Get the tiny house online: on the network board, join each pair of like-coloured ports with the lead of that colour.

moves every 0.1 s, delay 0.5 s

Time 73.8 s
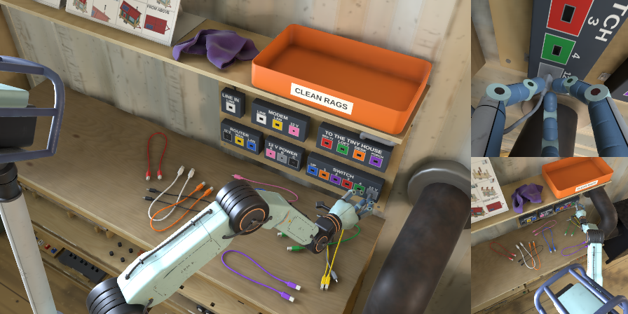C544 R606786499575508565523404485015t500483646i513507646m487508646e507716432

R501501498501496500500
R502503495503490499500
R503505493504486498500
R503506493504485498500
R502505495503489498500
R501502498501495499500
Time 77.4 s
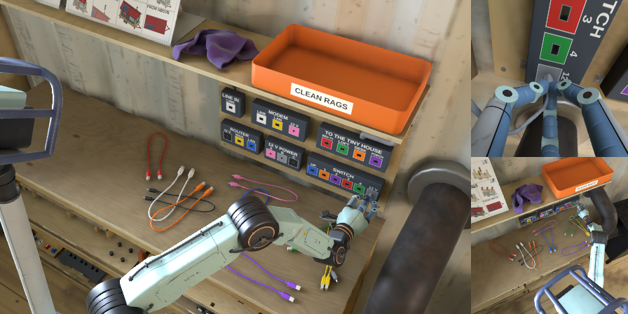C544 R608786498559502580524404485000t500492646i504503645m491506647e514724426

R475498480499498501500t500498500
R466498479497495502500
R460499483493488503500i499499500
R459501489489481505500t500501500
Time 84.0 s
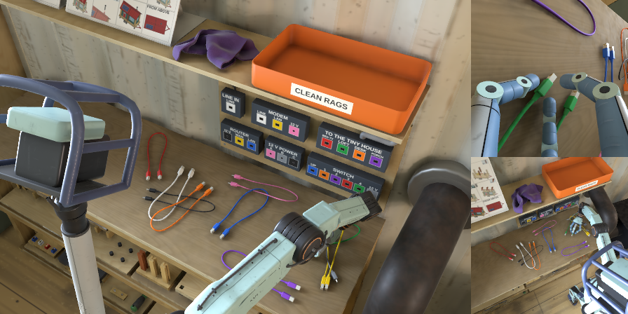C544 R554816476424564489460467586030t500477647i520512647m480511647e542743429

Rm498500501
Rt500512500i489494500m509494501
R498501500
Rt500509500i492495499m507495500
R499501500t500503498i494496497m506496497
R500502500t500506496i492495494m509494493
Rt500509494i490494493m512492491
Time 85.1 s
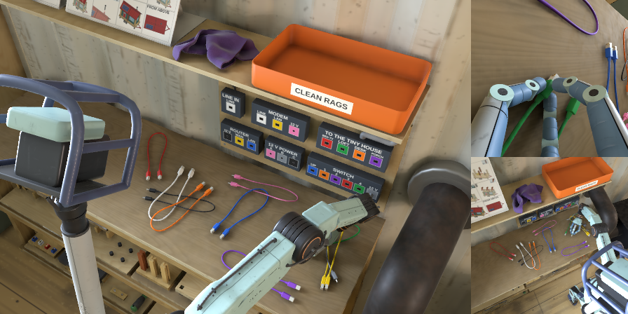C544 R553818476424564489460467586011t500486647i510506646m488508648e542743429

R500496500t500505498i497498499m509492495
Rt500504498i499500500m507493495
hold
Rm507493495
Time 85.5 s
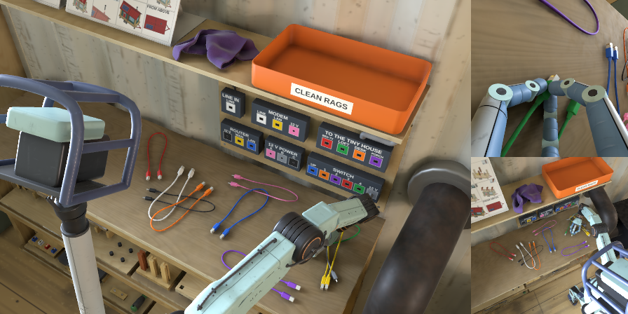C544 R553818476424564490460467586006t500488645i506504643m489508646e542743429

hold
R502495500t500507497i498499499m509491494
R505486501i497499499m510491494
R503477501501501501500
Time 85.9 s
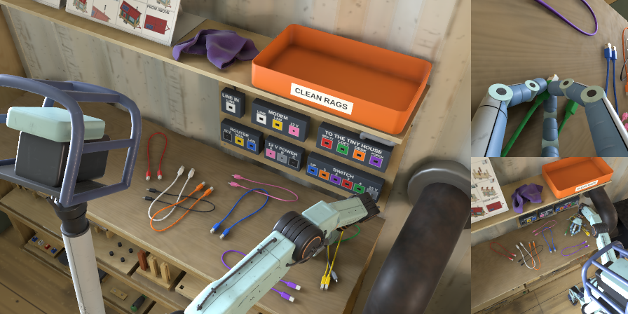C544 R553817476424564490460467586006t500487646i506503643m488508646e542742429

R496471500503503501500
R487471498504504502500
R478475496504505504500
R472481495505505505500
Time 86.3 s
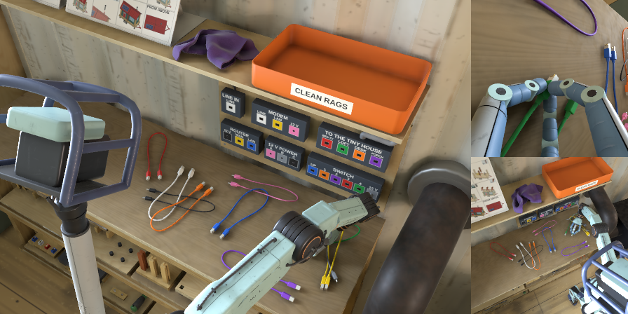C544 R553816476424564489460467586006t500487646i506503643m488508646e542742429

R468484495505506504500t500508496i497498498m511490493
R466484495506507503500t500509496i495497497m512488492
R465484496506507502500t500510495i494496496m514488491
R464480497507508501500t499511494i493496495m514487490
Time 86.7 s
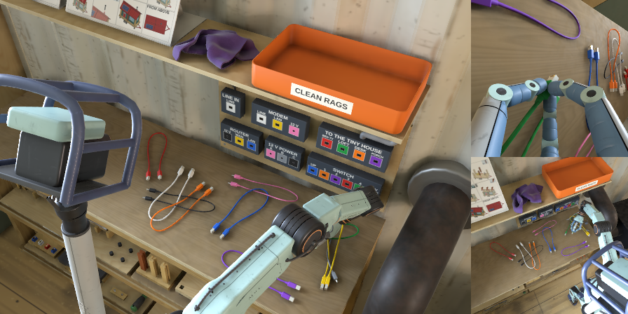C544 R551805476423563495464463586006t500487646i505503644m488507646e540731427

R465475498509509499500i494497496
R467470500511510496500t499511494i495497497
R468465501513510493500
R470462502514510491500
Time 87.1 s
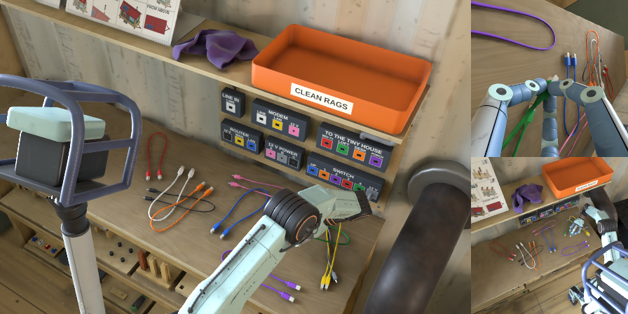C544 R538797475419559507474454585006t500487646i505503643m488507646e534712423

R472461503515510490500t499509495i498499499m513489491
R474459504516510489500t499507497i501501501m511490493
R476457504516510488500t499508496
R478454504517510488500t499508496
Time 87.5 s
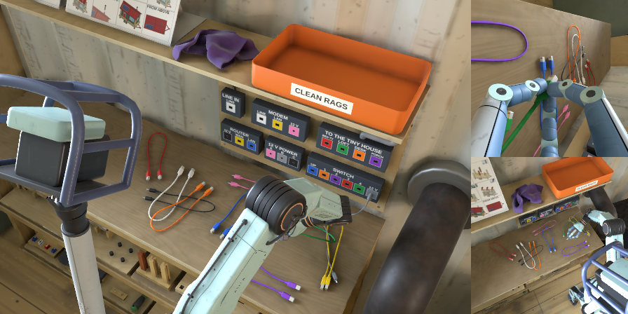C544 R522787474423558526485443581005t500488645i504503642m488507646e523693415

R481453503518510488500t499508496m511490492
R486452502519511487500t499508496i500499500
R491449501520511487500t499508496
R495447499519511488500
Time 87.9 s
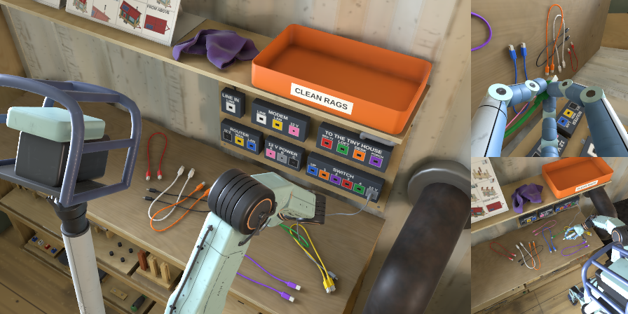C544 R510770477438559551486428568005t500487646i504503643m488507646e504674400

R499445500520512489500
R500444500520511491500t499510495i499498499m512489491
R502443500520511492500t499511494i497497498m514488490
R503443500519510493500t499512493i495497497m515487489
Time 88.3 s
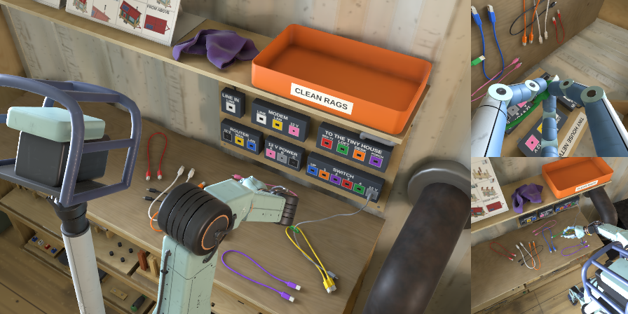C544 R503749479459552575480415548006t500487646i505504643m488507646e484664379

R505443501519510495500t499512493
R516458497516512498500t499511494
R534487490510516501500t499511495i497497498m514487490
R545510486506519503500t499511495
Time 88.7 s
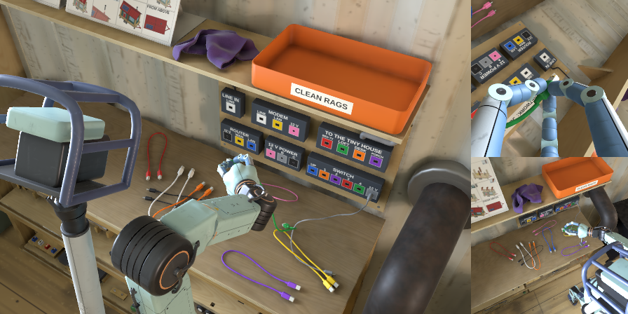C544 R502724479481532593472408526006t500487646i506503643m488507646e469662360

R549523486503520504500t499511494m515487489
R549531489501519505500t499512493i497498498
R546537495500517506500t499512494
R543542500499516506500t499511494
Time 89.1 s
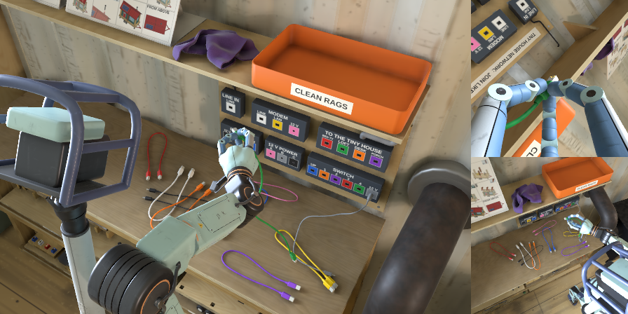C544 R506701479498507600467406506005t500488645i505503643m488506646e463664349

R539546502497516505500t499511494m514487490
R536548504497515504500t499511494i498498499
R534549506496514503500t499511494m515487489
R533550508495514502500t499511494
